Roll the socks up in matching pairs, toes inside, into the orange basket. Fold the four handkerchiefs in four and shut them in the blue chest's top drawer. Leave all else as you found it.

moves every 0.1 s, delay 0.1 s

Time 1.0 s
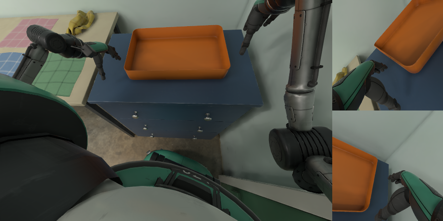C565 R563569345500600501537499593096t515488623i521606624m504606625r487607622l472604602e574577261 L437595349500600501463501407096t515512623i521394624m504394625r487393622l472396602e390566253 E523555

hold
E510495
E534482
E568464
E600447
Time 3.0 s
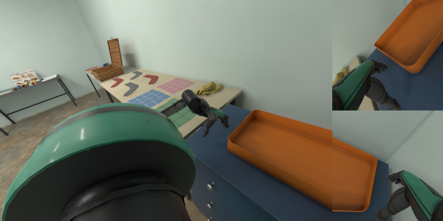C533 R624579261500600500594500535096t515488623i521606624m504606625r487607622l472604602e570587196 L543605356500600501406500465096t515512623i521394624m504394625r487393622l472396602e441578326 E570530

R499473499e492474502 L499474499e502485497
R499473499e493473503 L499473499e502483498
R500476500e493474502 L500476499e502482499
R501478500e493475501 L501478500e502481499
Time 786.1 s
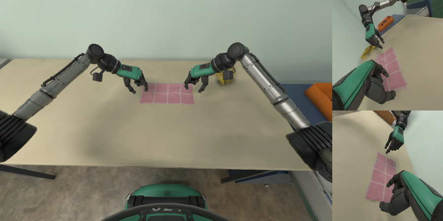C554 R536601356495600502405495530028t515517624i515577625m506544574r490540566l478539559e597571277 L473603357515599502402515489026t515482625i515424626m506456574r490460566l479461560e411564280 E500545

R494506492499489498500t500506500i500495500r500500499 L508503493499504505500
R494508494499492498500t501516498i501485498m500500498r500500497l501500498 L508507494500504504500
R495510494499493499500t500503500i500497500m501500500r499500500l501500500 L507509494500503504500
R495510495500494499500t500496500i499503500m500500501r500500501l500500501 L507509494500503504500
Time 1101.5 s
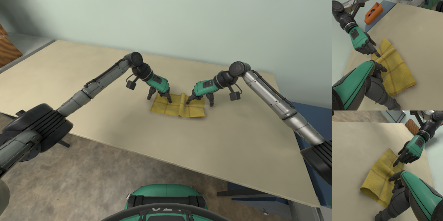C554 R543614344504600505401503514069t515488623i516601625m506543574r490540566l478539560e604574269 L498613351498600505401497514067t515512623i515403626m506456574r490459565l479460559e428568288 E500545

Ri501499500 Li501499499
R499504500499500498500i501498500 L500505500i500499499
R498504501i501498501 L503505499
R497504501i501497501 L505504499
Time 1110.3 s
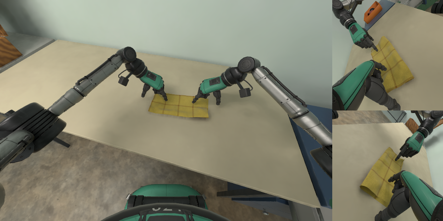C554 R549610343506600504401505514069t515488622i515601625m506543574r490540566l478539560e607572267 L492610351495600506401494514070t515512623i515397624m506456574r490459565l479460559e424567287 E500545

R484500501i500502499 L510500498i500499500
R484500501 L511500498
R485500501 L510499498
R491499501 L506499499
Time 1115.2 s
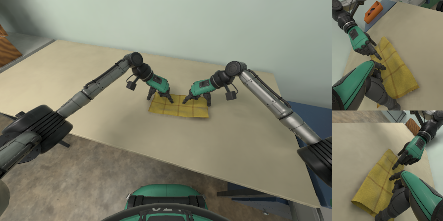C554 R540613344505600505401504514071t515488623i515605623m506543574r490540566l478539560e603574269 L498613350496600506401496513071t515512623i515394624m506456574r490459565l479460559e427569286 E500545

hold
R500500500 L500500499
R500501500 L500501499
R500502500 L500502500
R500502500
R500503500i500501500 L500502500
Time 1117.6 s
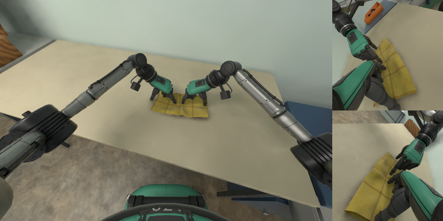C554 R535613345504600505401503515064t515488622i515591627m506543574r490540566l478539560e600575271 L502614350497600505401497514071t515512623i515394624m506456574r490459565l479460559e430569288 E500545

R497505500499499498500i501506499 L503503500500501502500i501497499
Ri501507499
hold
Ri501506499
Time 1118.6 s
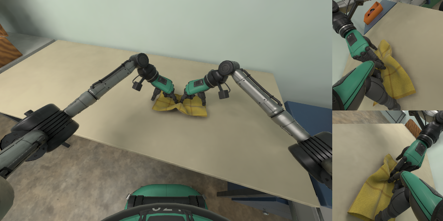C554 R534613345504600505401503514066t515488622i516594626m506543574r490540566l478539560e599575272 L503614350497600506401496514072t515512623i515393623m506456574r490459565l479460559e431569288 E500545

Li500501501
hold
Ri500505499 Li500502501
Ri500504500
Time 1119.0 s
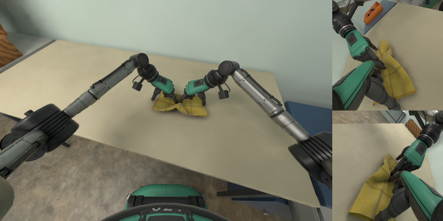C554 R534613345504600504401504514067t515488623i516596625m506543574r490540566l478539560e599575272 L503614350497600506401496514072t515512623i515393623m506456574r490459565l479460559e431569288 E500545

Ri500503500
Li501502501
hold
hold
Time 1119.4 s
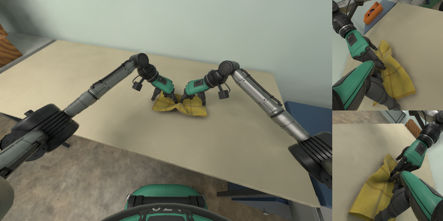C554 R534613345504600504401503514067t515488623i516596626m506543574r490540566l478539560e599575272 L503614350497600506401496514072t515512623i515394623m506456574r490459565l479460559e431569288 E500545

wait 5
Ri500504499
Li501502501
hold
Ri501505499
hold
Ri501504499
hold
Li500502501
Ri500503500
hold
Ri500502500
L499504500
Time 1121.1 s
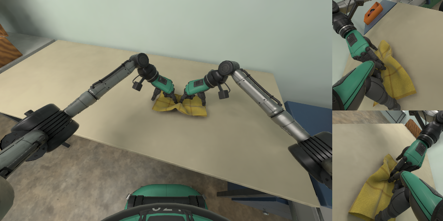C554 R534613345504600504401503514067t515488623i515596626m506543574r490540566l478539560e599575272 L503614350497600506401496514071t515512623i515395624m506456574r490459565l479460559e431569288 E500545

hold
Ri500504499
hold
R500504500i501504499 L499503500
R502502500i501505499 L499501500
R503500500 L499499500
R504497499500500498500 L499497500
R504495499i500501500 L499495500i501501500
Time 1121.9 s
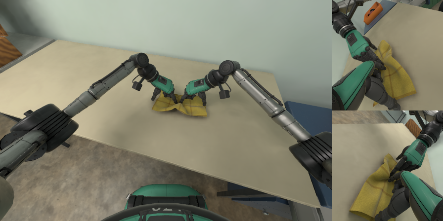C554 R535613345505600504401504514068t515488623i516599625m506543574r490540566l478539560e599575272 L503613349496600505401496514071t515512623i515395624m506456574r490459565l479460559e431569288 E500545

R505494499i499502499 L499494500
R506494499i499504499 L498494500i500498499
R508495499i499505499 L495494501
R510495498 L491494501500499500500
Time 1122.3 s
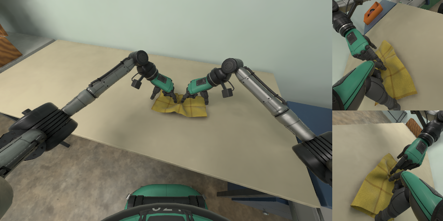C554 R537611344506600504401505514070t515488623i515602625m506543574r490540566l478539560e601574271 L502611349496600505401495515070t515512623i516396624m506456574r490459565l479460559e430568288 E500545

R511495498 L489494501
R511495498 L488495501
R512495498 L489495502
R510496498 L490495502
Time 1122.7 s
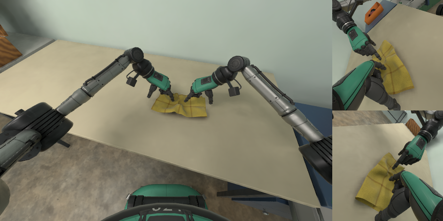C554 R541609344506600504401505514071t515488623i515604624m506543574r490540566l478539560e604573270 L499609350496600506401495514071t515512623i516395624m506456574r490459565l479460559e428568287 E500545

R506497499
hold
hold
hold
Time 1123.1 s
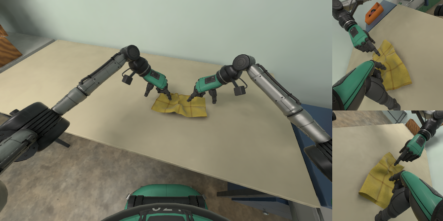C554 R544608343506600504401505514071t515488623i515604624m506543574r490540566l478539560e605572269 L495608350496600505401495514071t515512623i516395624m506456574r490459565l479460559e426567287 E500545

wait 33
R500503500 L499503500
R501507500 L499507500
R501509499 L499510499
R501509499500501500500 L499510499
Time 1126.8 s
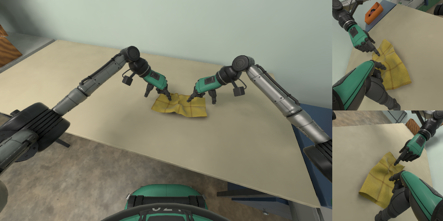C554 R544609343506600504401505514071t515488623i515604624m506543574r490540566l478539560e605573269 L495609350496600505401495514071t515512623i516395624m506456574r490459565l479460559e426567287 E500545

R501509499 L499509500
R501508500 L499508500
R501505500
hold
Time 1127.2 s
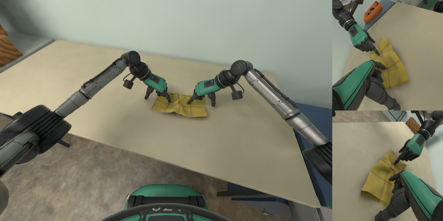C554 R545612343506600504401505515071t515488623i515604624m506543574r490540566l478539560e605574268 L495613350496600505401495514071t515512623i516395624m506456574r490459565l479460559e427569286 E500545

Ri500502499 L500500500
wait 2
Ri501503499
Ri501504499
R500501500500500500500 L500501500
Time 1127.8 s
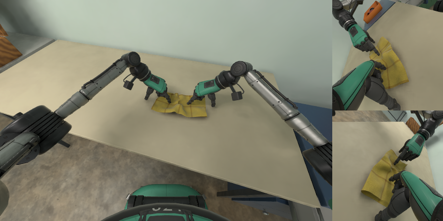C554 R545613343506600504401505515071t515488623i515604624m506543574r490540566l478539560e605574268 L495614350496600505401495514071t515512623i515395623m506456574r490459565l479460559e427569286 E500545

Ri501504499
R500501500 L500502500i500502500
R500502500 L500502500500500500500i500503501
Ri500501500 Li500504501
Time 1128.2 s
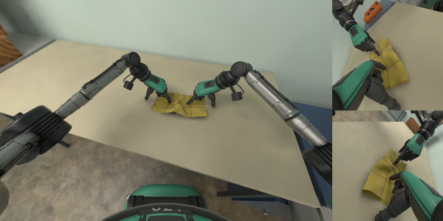C554 R545614343506600504401505515072t515488623i516607623m506543574r490540566l478539560e605574268 L495614350496600506401495514071t515512623i515395623m506456574r490459565l479460559e427569286 E500545

L499502500500500500500i500506502
Li500507502
Ri500499500 Li500508502
Li500508502
R500501500i500498501 Li500508502
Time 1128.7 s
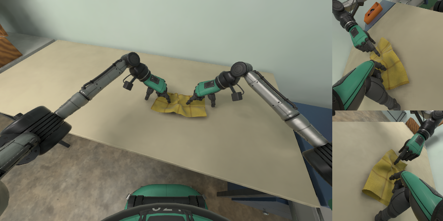C554 R545614343505600504401504515073t515488623i515608623m506543574r490540566l478539560e605574268 L495614350497600506401496514069t515512623i515398624m506456574r490459565l479460559e426569286 E500545

R503501500 L496502501i501508502
R505501499 L494502501
R506501499i500497501 L492502501i501507502
R507501499i500496501 L493503501
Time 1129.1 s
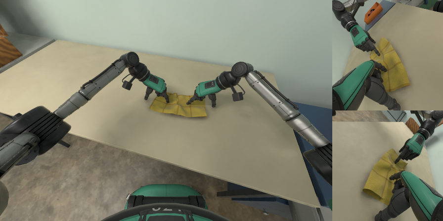C554 R546614343505600504401504515073t515488623i515608623m506543574r490540566l478539560e605574267 L494613351497600506401497514067t515512623i515402626m506456574r490459565l479460559e426569286 E500545

R507501500i500496502 L493502501
R507502500i500496502 L492502501i501505501
R507501500 L492503501500500502500i501504501
R507501499i501494502 L493503501i501502500
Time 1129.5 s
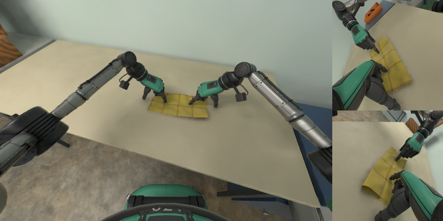C554 R548614343505600505401504515073t515488623i515608623m506543574r490540566l478539560e607574266 L492613351497600506401497514066t515512623i515405626m506456574r490459565l479460559e425569285 E500545

L495502501
Li501503501
L498502500i501503501
R502502500 Li501504501
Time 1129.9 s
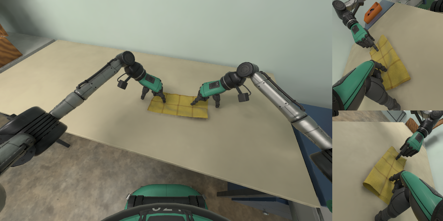C554 R550614342505600505401504515071t515488623i515604624m506543574r490540566l478539560e607573265 L490613351497600506401496514067t515512623i516402626m506456574r490459565l479460559e424569285 E500545

hold
Ri500499500 Li500504501
Li500503501
R502502500500499499500
Li501503500
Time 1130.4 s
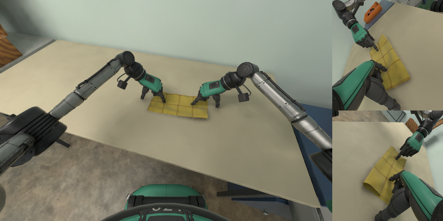C554 R550614342505600505401504515071t515488623i515604624m506543574r490540566l478539560e607573265 L490613351497600506401496514068t515512623i515401626m506456574r490459565l479460559e424569285 E500545

Ri501500500 Li501502500
hold
Ri501500500
Ri501500500
Li500504501
Ri501500500
Ri501501500 Li501505501
hold
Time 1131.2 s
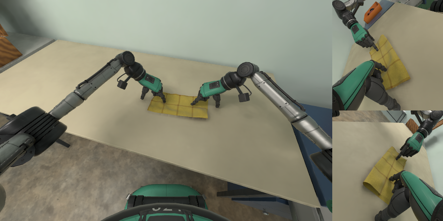C554 R550614342505600505401504514071t515488623i515605624m506543574r490540566l478539560e607573265 L490613351497600506401496514068t515512623i515401625m506456574r490459565l479460559e424569285 E500545

Li501505501
Li501506502
R500498500 L499500500
R500492500i500498501 L499495500
R500487501 L499490500
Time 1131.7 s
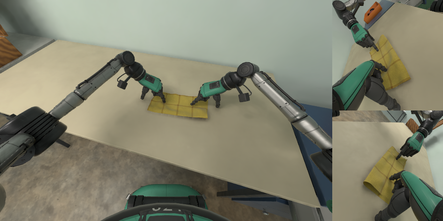C554 R550614342505600505401504514072t515488623i516607623m506543574r490540566l478539560e607573265 L490613351497600506401496514067t515512623i516402626m506456574r490459565l479460559e424569285 E500545

R500484501 L500486500i499499500
R496486499t500511502i499496501 L499487500t500491501i499501499
R488491495501500500500t500517502i499490502 L496490500t500486501i499506498
R481495492t500516501i500488501 L494493500t500493501i499499499
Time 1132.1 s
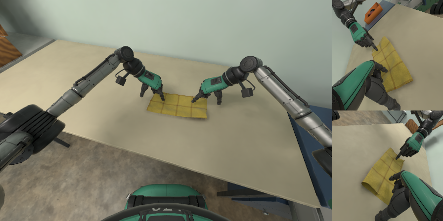C554 R550608342506600505401505514068t515490623i515604624m506543574r490540566l478539560e608572266 L489609351496600506401495514063t515509624i516406627m506456574r490459565l479460559e423567286 E500545

R478496491502500501500t500512500i500487500 L494494500t501490501i500504500m500500499r500500499l500500499
R478496491502500501500t500512500i500490500 L494494500t500497500i500501500m499500500r500501501l500501500
R479497491502500501500i500489500 L494493500t500497499i500502499
R479497491502500501500t500506500i500488500 L494493500t500501500i500498500m500500501r500500501
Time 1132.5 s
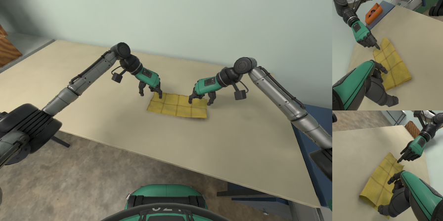C554 R541606339505600507401504514041t515510624i515588625m506543574r490540566l478539560e607573266 L487606351496600506401495514047t515496625i515411626m506456574r490460565l479461559e422566285 E500545

R479496491502500500500t500503500i500490500 L494494500t500490500i500509500m501500499r500499498l500499499
R479496491502500500500t500502500i500495500 L494494500t500499500i500501500m501500500r499500500l500499500
R479496492502500501500t500502500i500498500 L493494500
R479497492502500501500t500503500 L493493500m500500501r500500501l500500501
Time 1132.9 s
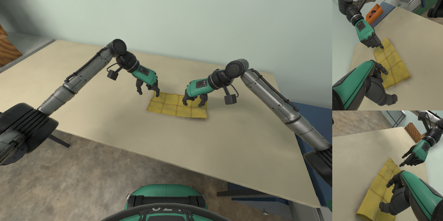C554 R533605336505599510401503514029t515516624i515576626m506543574r490540566l478539560e605575266 L485604351496600506401495514041t515492625i515415626m506456574r490459565l479461559e420566285 E500545

R479496491502500501500t501504499i501494499m500500499l501500499 L494493500
R482498493502500501500t500501500i500499500m499500500l501500500 L495494500t500496500i500504500
R486501496t500501500 L497496500t500495500
R491503500m500500501 L498496500t500499500i500499500
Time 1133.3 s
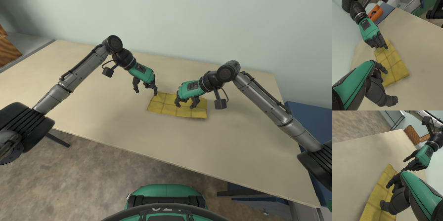C554 R525603332503599513401501515023t515519624i516572625m506543574r490540566l479539559e603577267 L482601351496600506401495514046t515495624i515412626m507456574r490460566l478461560e419565285 E500545

R493504501 L499497500t500494500i500505500m500500499r500500499l500500499
R493504501 L499497500t500499500i500501500m499500500r500501500l500501500
R493504501 L498497499t500495500i500505500m500500499r500500499
R493504501 L498496499t500501500i500499500m500500501r500500501
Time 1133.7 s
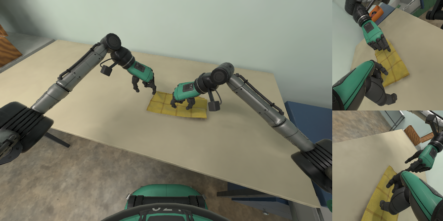C554 R520605332503599513401501515024t515519624i515574626m506543575r490540566l479539560e600578268 L481599351496600506401495514038t515489624i515417626m506456574r490460566l478461559e418564285 E500545

R493504501 L498497500l501500500
R494503501 L499498500
hold
Lm500500499
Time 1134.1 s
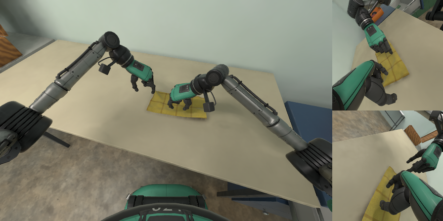C554 R518607333503599513401501515024t515519624i515574626m506543575r490540566l479539560e598579269 L480598351496600506401495514038t515490624i515416626m506456575r490460566l479461560e418564285 E500545

hold
hold
R498502499 L500499500
R497505498
R497506498
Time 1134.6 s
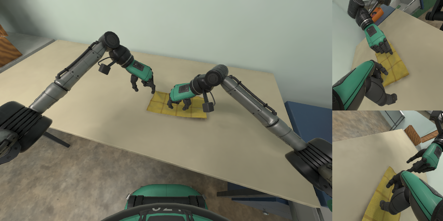C554 R517607333503599513401501515024t515519624i515574626m506543575r490540566l479539560e598579269 L480598351496600506401495514039t515490624i515416626m506456574r490460567l479461560e418564285 E500545

R497506499
R498506499501501500500
R499506499
R500506499500500500500
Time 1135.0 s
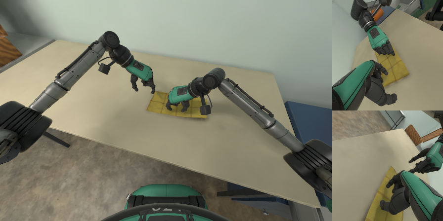C554 R516609332503599513401501515024t515519624i515574626m506543575r490540566l479539560e597580268 L480598351496600506401495514039t515490624i515416626m506456574r490460567l479461560e418564285 E500545

R500506500
R500506500
R500505500
R500503500
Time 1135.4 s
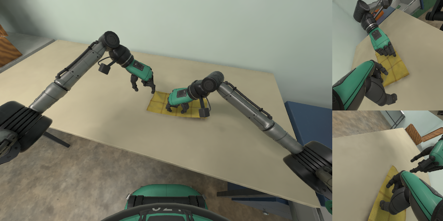C554 R516612332503599514401501515024t515519624i515574626m506543575r490540566l479539560e597580267 L480598351496600506401495514039t515490624i515416626m506456574r490460567l479461560e418564285 E500545

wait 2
R500501500
R500502500
R500504500i500501500
hold
R501505500
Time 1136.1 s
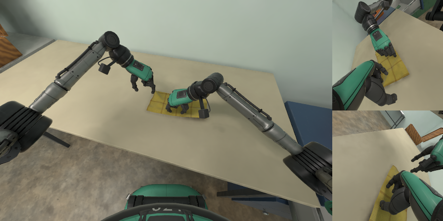C554 R516613332502599514401500515024t515519624i515573625m506543575r490540566l479539560e597581267 L480598351496600506401495514039t515490624i515416626m506456574r490460567l479461560e418564285 E500545

hold
hold
R501506500
Ri499502500
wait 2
Rt500502500i500499500
Rt501508499i501492499m500500498r500500499l500500499
R500505500t502517497i502484497m500500497r500500497l500500497
Rt502523494i503478494m500500497
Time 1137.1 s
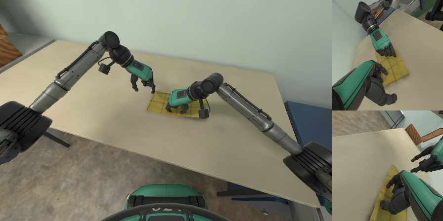C554 R516613332502599514401500515019t514523624i515572625m506543573r490540565l479539559e597581267 L480598351496600506401495514039t515490624i515416626m506456574r490460567l479461560e418564285 E500545

R501505500t502519495i503481495m500500497r500500497l501500497
Rt501510498i501491498m500500497r500500497
R500503499t501501501i500499501m500500497l501501498
R500505499t500499502i499501502m500500497r500500497l500501498
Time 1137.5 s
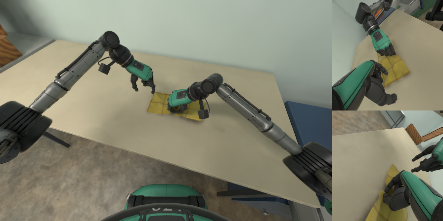C554 R516614332503599514401500515000t516539620i517555621m506543570r490540562l479539556e597581267 L480598351496600506401495514039t515490624i515416626m506456574r490460567l479461560e418564285 E500545

Rt500498502i499502502m500500497l500500498
R501506500t500497502i499504502m500500497r500501498l500501498
hold
Rt500494502i499506502m500500501r500500501l500500501
